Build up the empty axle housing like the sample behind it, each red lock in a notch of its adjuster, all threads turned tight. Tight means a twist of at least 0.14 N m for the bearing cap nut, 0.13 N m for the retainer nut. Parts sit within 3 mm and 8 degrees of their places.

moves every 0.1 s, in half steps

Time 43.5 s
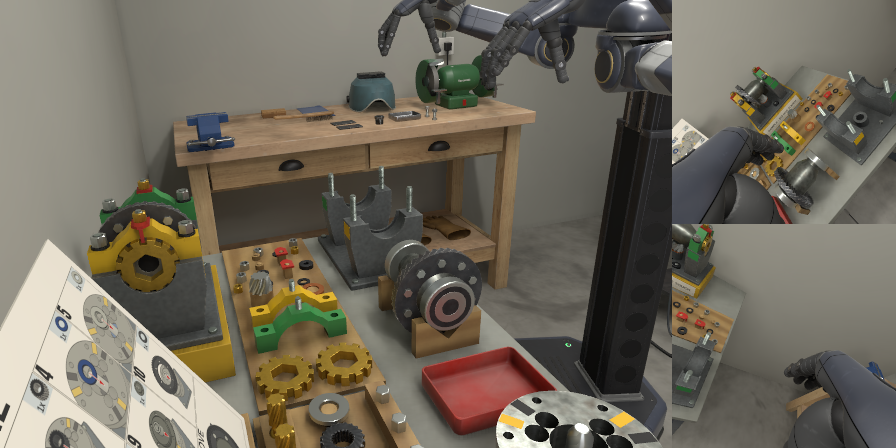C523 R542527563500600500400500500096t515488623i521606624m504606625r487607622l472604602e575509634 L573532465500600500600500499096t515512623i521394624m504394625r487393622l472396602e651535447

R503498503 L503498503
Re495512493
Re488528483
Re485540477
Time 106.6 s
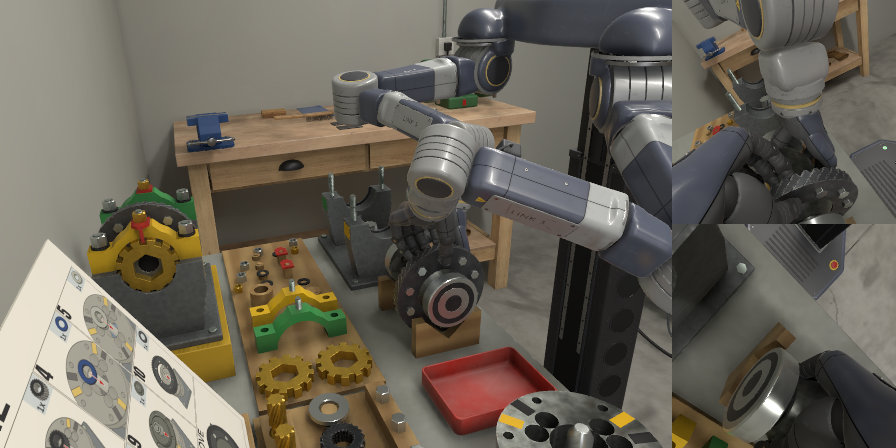C523 R527608447427560467559579515054t520512627i523581628m502583627r483586625l468597606e510545520 L535591432524596514529507404010t517467624i523442623m504442622r487443619l472443608e597571382

R504448498e494476511 L504460508
R504454498e493490515 L502468507l504508497
R504462498e494496513 L503476505m501509495l504508497
R503466497 L503482505
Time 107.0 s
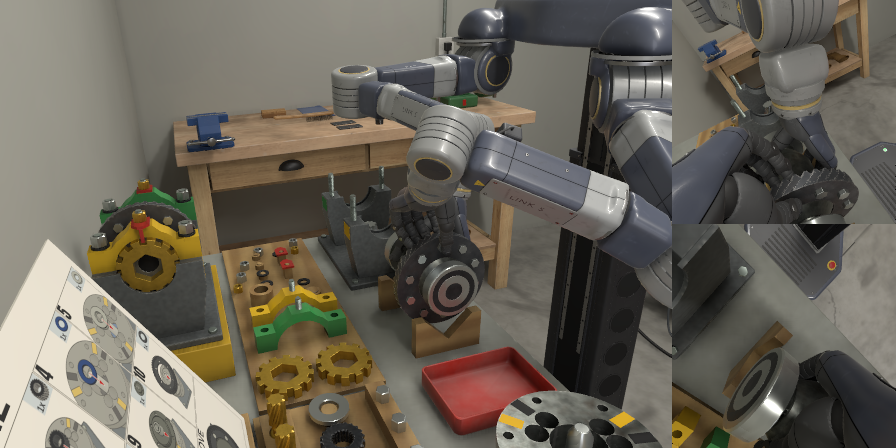C523 R527604447428560466559579515054t520512627i523581628m502583627r482586625l468597606e510542520 L535586433523596514529507404010t516468624i523442622m504443622r487443619l472444608e596569381

L503486505
hold
hold
R502452510 L502470517
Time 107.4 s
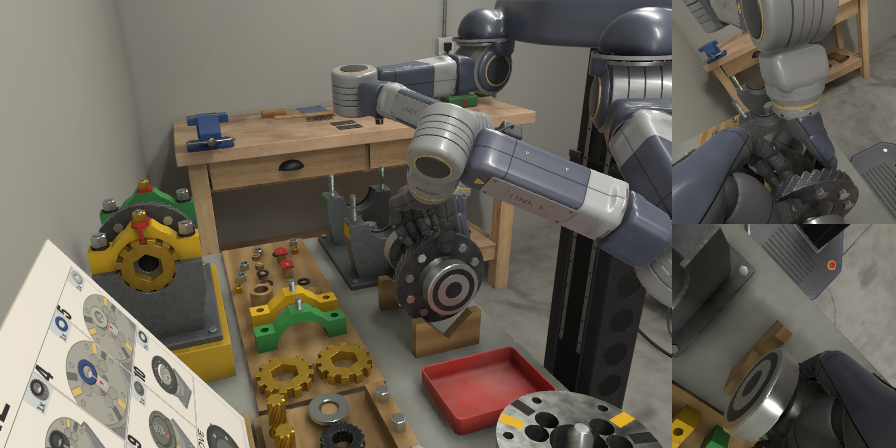C523 R527603447428560466559579515054t520513627i523581628m502583627r482586625l468597606e510541520 L535585433523596514529507405010t516468624i523443622m504443622r487444618l471445608e595569381

R499428523494506495500 L497450529502498501500e482480493
R493410533 L494434542503500503500e472472493
R492402540494506495500 L494426547503500503500e465468495
R491398542495506496500 L493422549504500501500e461464497
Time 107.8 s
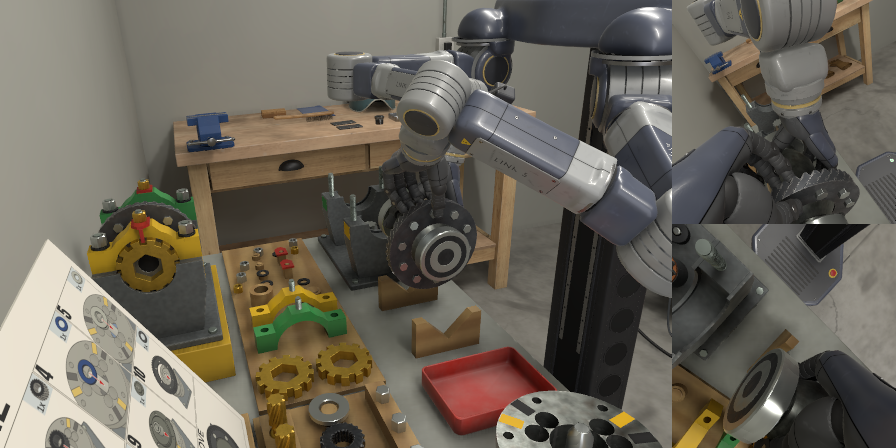C523 R525590455427560468558579517054t520514627i523581628m502584627r483587625l468598606e507535526 L533572440522596516528510404010t516469624i523443622m504443622r487444618l472447607e589563380

R492400540495508496500 L493424549504500501500e459464500
R491404545495508496500 L491428552e452462504
R489410551 L490434559503498500500e452464507
R486418561493508496500 L487440569504498501500e451466512
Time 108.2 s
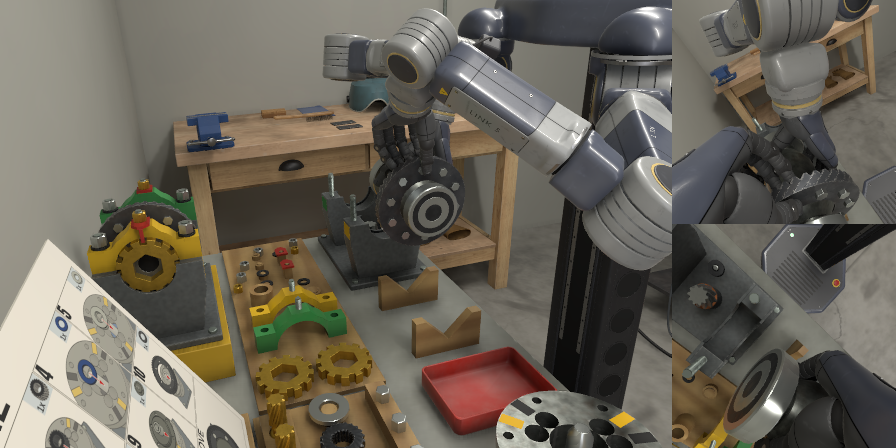C523 R521576466426561471558579518054t520514627i523581628m502584627r482587625l468598606e506527535 L530558450521596519527512405010t516469624i523443622m504444621r487444618l472448607e579555381

R484426567493508496500 L484448575e446466518
R483436571 L483458580502500501500e445468522
R483446574 L482468584e443472528
R481456576492506494500 L481478586e446478531
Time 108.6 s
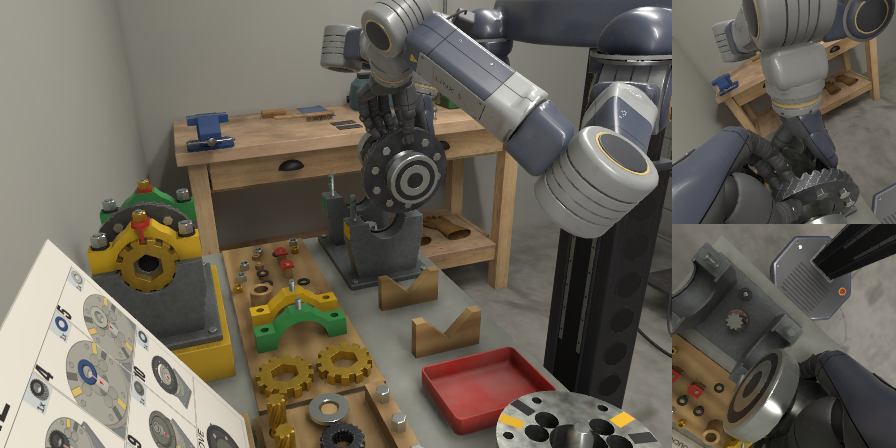C523 R517568482425560472557580519054t520514627i523581628m502585627r483588625l468598606e505524551 L525551466521596519526513404010t516469624i523443622m504444621r487444618l472448607e568548386

R480464577e514492602 L481484586503498500500e446480533
R480470577491508495500e525482611 L483490587e448482538
R483474577e529500610 L483492587e447484542
R481474576e533522605 L483494587e450484547
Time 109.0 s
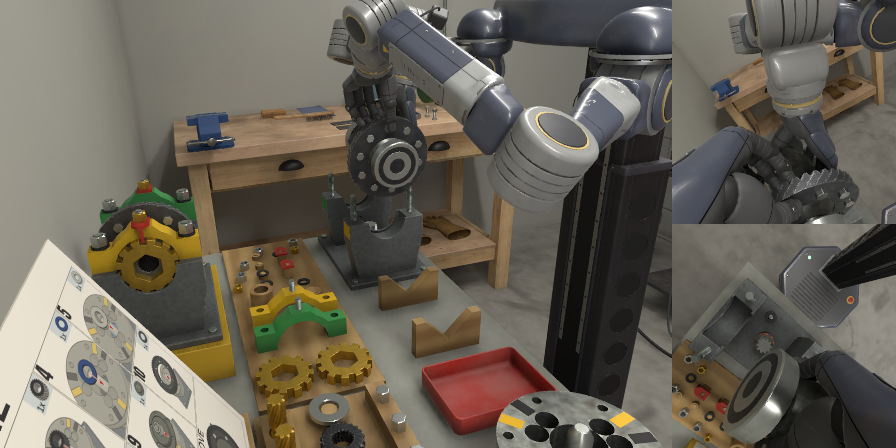C523 R512567498425560472557580519054t520514627i523581628m502585627r483588625l468598606e510522573 L521551482521596520526514404010t516469624i523443622m504444621r487444618l472448607e556543394

R481478573e538532599 L481496586e455484548
R483488564e539536587 L484506575e461492543
R488502549e536538569 L490520559e471508535
R495516525 L498534534e487520518
